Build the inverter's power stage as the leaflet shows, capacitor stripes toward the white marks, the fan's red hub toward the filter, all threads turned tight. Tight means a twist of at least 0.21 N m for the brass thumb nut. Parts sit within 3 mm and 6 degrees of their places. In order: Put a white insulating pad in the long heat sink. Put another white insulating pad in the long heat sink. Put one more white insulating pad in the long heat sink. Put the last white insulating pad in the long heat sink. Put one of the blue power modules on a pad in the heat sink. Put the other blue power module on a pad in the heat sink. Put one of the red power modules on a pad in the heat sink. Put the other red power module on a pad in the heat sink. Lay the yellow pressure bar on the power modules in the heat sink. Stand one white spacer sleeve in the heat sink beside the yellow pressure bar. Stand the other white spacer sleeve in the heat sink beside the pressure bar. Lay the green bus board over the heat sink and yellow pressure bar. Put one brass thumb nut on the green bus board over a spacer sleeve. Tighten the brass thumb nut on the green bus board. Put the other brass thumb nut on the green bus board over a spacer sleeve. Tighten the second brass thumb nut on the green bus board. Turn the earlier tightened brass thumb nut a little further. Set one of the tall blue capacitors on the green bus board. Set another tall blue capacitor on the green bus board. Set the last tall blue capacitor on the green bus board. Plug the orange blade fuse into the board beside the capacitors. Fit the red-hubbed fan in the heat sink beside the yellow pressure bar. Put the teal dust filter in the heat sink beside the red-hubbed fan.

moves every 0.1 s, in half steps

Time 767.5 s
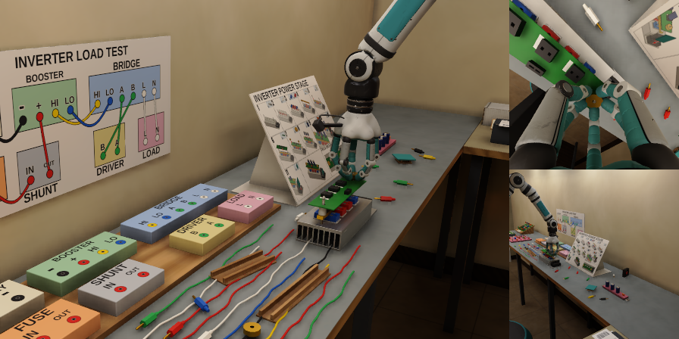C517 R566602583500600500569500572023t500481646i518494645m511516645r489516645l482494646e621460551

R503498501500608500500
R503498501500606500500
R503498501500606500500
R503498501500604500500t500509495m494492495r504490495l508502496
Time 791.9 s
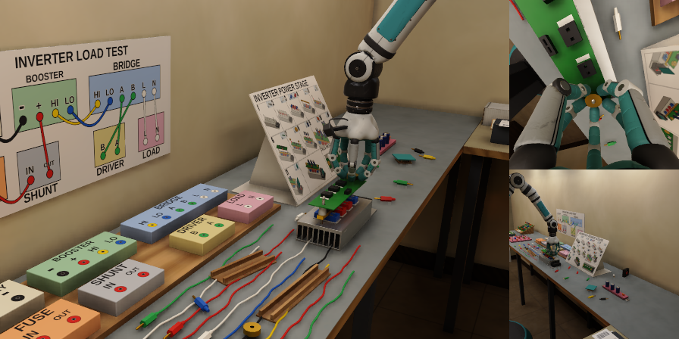C517 R566603583500600500515500599028t500478645i520493646m513518646r487519646l479493646e621460551

R502498499500394500500
R503498501500394500500i501500500
R503498501500414500500t500499500m501501500l499500500
R503498501500454500500t500498501i501500501r499501501l498500501
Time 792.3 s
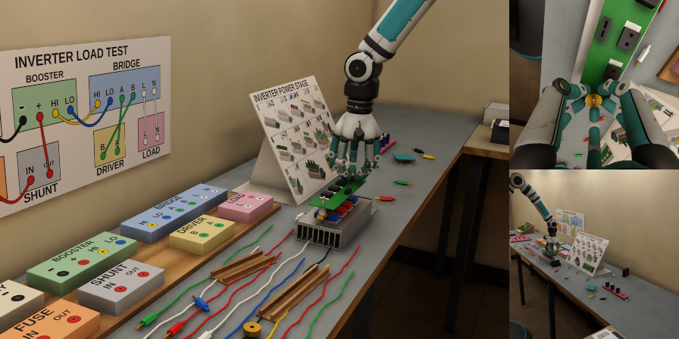C517 R566603583500600500450500586030t500477645i522493646m513518646r487519646l478493646e621460551

hold
Ri501500500m501501500
Rm501501501
R504500499498506501500t500502500i497501500m499499501r501497500l503501500
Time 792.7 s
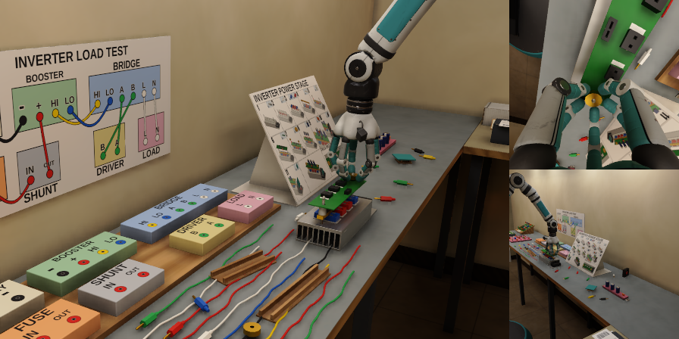C517 R566603583500600500448500586032t500476646i523493646m514519646r486520647l477493647e621460551

R504500499498516501500t500504501i496501501m498497501r503496500l505502500
R504500499500528500500t500504500i496501500m497496500r503496500l505502500
R504500499500542500500t500501499i499500499m499499499r501499499l502500499
R502498499500558500500t500504498i494502497m496495497r503495497l506502497
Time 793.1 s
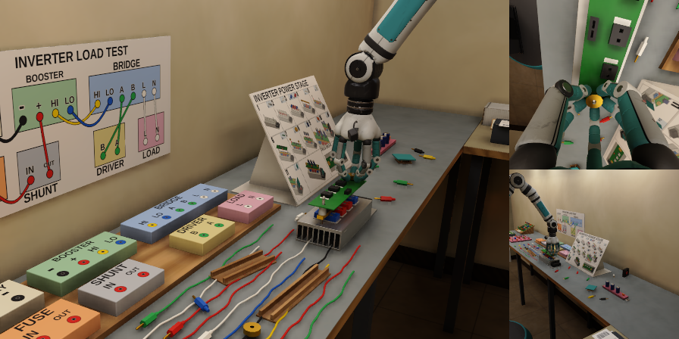C517 R566603583500600500471500596026t500479646i519493646m512517646r488518647l481494647e621460551

R502498499500574500500t500507496i490504494m493491494r506490494l511503494
R502498499500584500500t500509496i487505493m492489493r508488493l513504493
R502498499500588500500l513503493
R502496499500588500500t500507497
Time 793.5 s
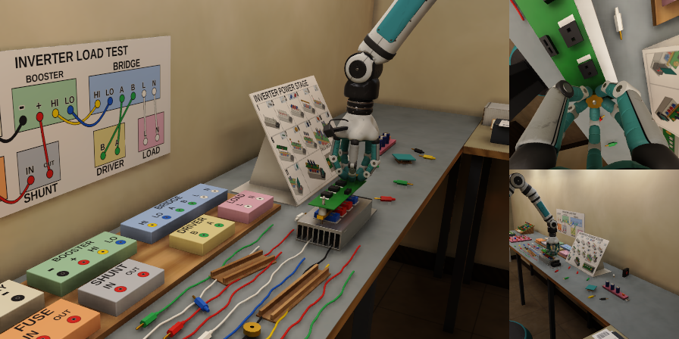C517 R566603583500600500533500594022t500482645i517493645m512515646r489517646l482495646e620460551

R502496499500588500500i489506494m492490494
R502496499501572502500
R502496499501538502500m491491494
hold
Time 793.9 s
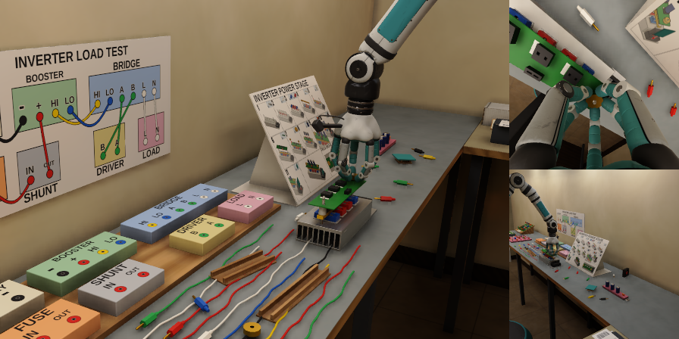C517 R566603583499600500568500573022t500482645i518493646m512515646r489517646l482496646e621460551

hold
Rt500505497i491505495m493492495r505490495l510501495
Rt500502499i496502498m497497498r502496498l504500498
Rt500499500i501500500m501500500r500501500l499500500
hold
Rt500499500i501500500m500501500
Rt500499500m500501500r499500500l499500500
Rt500497500i502499500m501502500r498502500l498499500
Rm501502499r498502499l498499500
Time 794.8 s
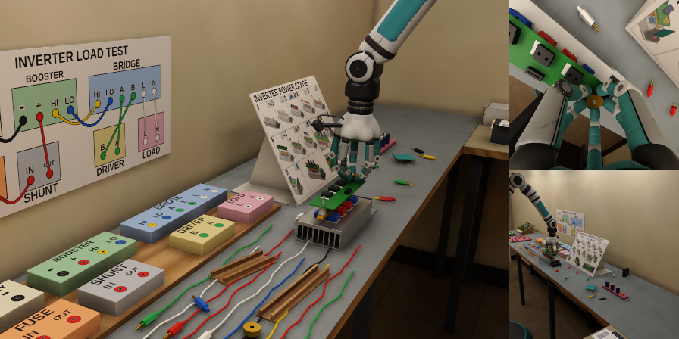C517 R566603583499600500568500573028t500479646i520492646m513518647r488519647l480495646e621460551

hold
Rt500498500i502500500m501501500r499500500l498499500
Rt500498501m501501501l498498501
Ri502500501r499500501
hold
Rm500501500l499499500
hold
R503498501t500499500i501500500r499500500l499499500
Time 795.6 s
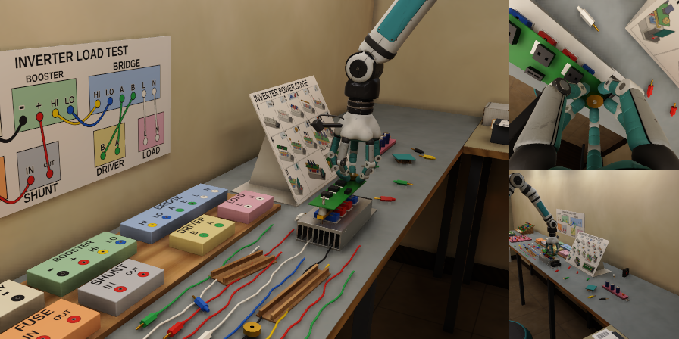C517 R566603583499600500568500573034t500475647i523492647m515520647r486521647l477492647e621460551

R503482501t500496500i504499500m502503500r497503500l496499500
R502464499t500496500
R487462488500492500500
R467470472500480500500
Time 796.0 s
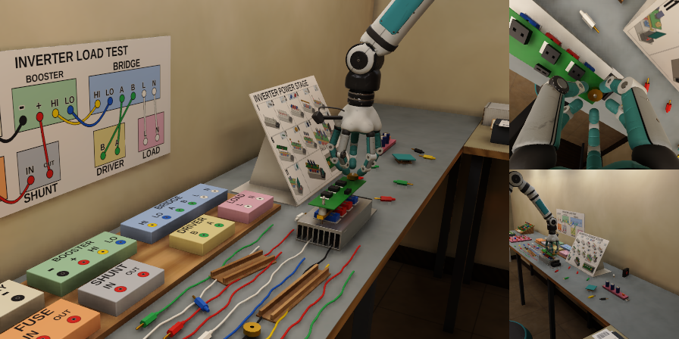C517 R565597582499600500566500575041t500472647i527491647m517523647r483523647l473491647e623458549

R451478446500468500500
R446482422500458500500
R447486409500448500500
R451490403498444501500
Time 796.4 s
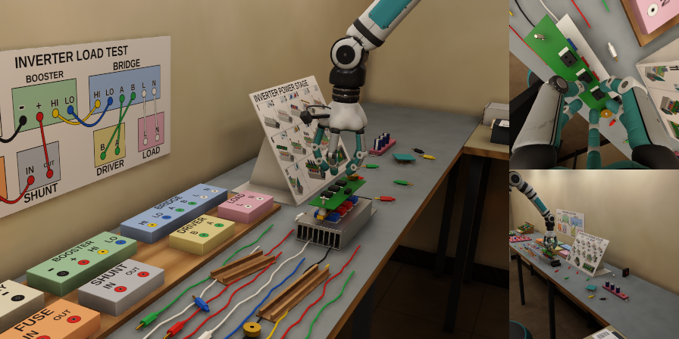C517 R554594566500600500541500591041t500471647i527491647m517523647r483523647l473491647e620457541

R453494402498440501500
R454496404498438501500
R456498405500436500500
R459498407500434500500
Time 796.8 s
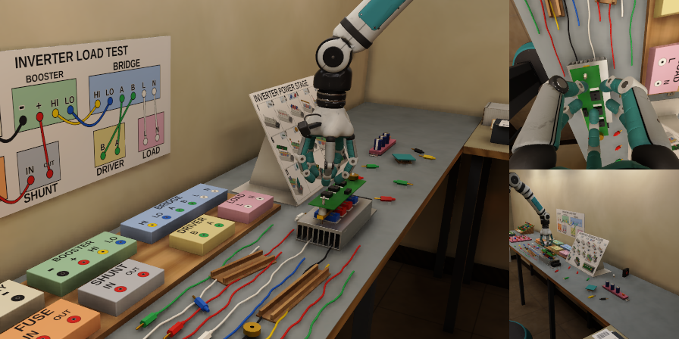C517 R544593548500600500501500600041t500471647i527491647m517523647r483524647l473491647e615459531

R460500408498434501500
R461500412498436501500
R462500414498436501500
R462500414498434501500
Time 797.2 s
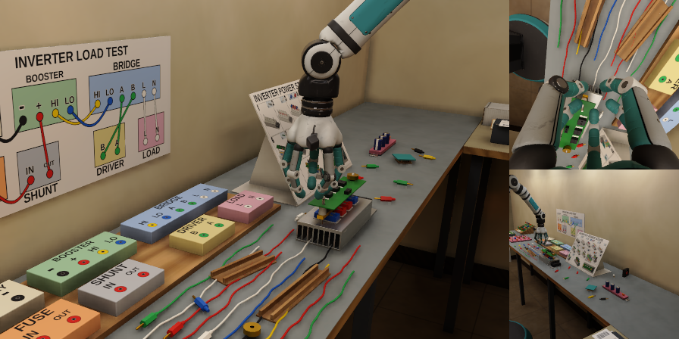C517 R534594525500600500448500586041t500471647i527491647m517523647r483524647l473491647e610462523

R465502415498434501500
R463502416498436501500
R462504414498436501500
R462504414500434500500
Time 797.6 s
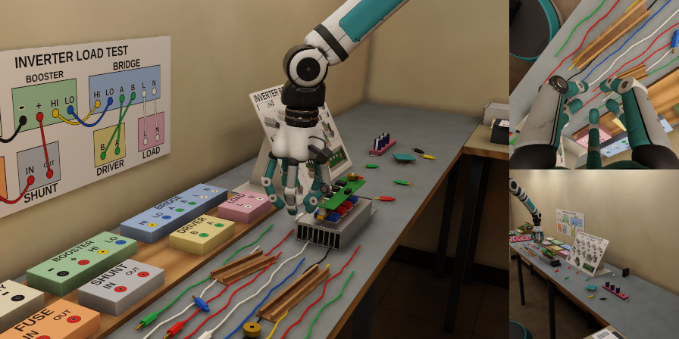C517 R527594509501600500417501556041t500471647i527491647m517523647r483524647l473491647e605468514

R462506414501434502500
R459506413499434503500
R459508411498436501500
R458512409498436501500
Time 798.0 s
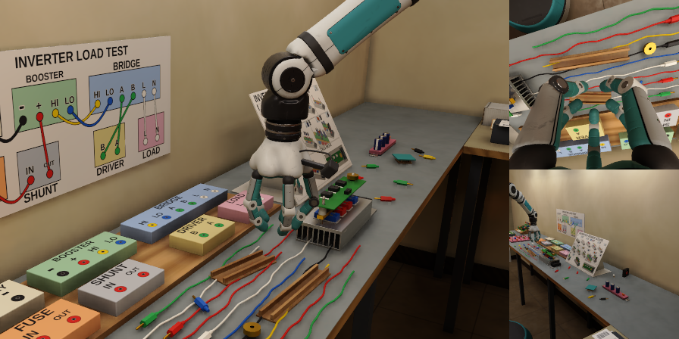C517 R516597487501600500400501504041t500471647i527491647m517523647r483523647l473491647e599477505

R457518407498436501500
R459522407498436501500
R463532407499440503500
R471544410499444503500
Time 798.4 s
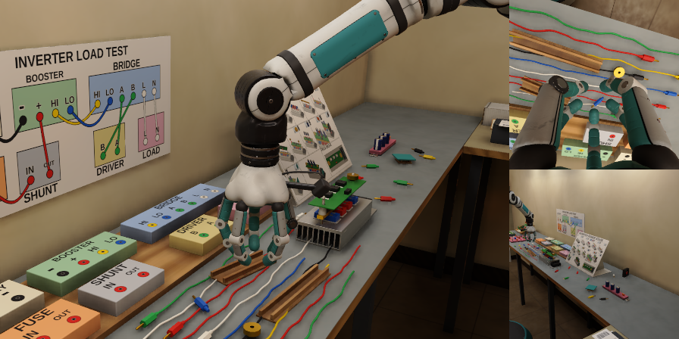C517 R507602466501600500410501457041t500471647i527491647m517523647r483524647l473491647e593492495

R487558423500450500500
R505568442500456500500
R515560466499468503500
R519542484499480503500
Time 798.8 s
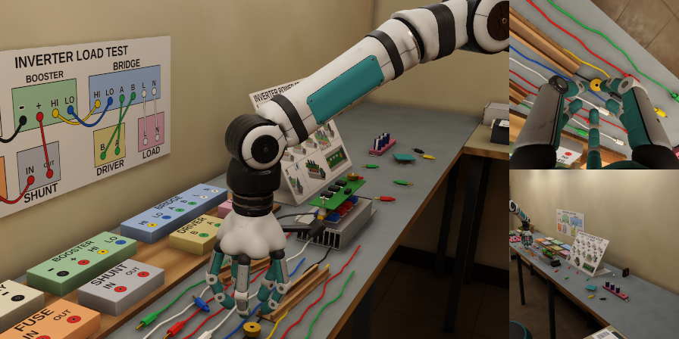C517 R507616453501600500428501431041t500471647i527491647m517523647r483524647l473491647e591507488

R516522496498490501500
R508506499498496501500
hold
hold
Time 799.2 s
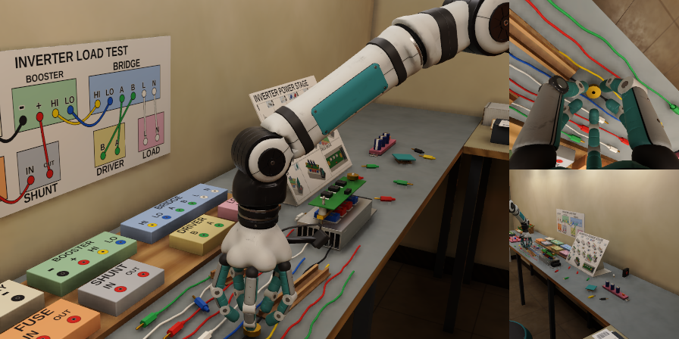C517 R508619452500600500432500427041t500471647i527491647m517523647r483524647l473491647e591507487

R501512502
R501526502
R501530504
R503520501501500502500
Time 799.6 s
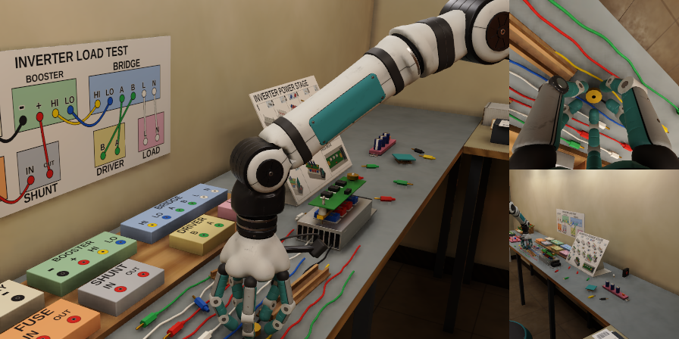C517 R508624452500600500431500427041t500471647i527491647m517523647r483524647l473491647e591511487

R503510501
hold
hold
hold
Rt500504500i496502500m498497500r502497500l504501500
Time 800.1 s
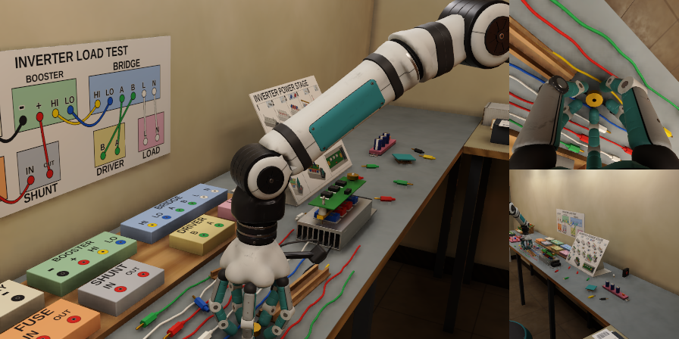C517 R508625453500600500431500427041t500471647i527491647m517523647r483524647l473491647e590512487

Rt500507500i494502500m496494500r504494500l507502500
Rt500505500i494502500r506492500l505502500
Rt500505500i494502500m497496500r504495500l506502500
Rl503501500
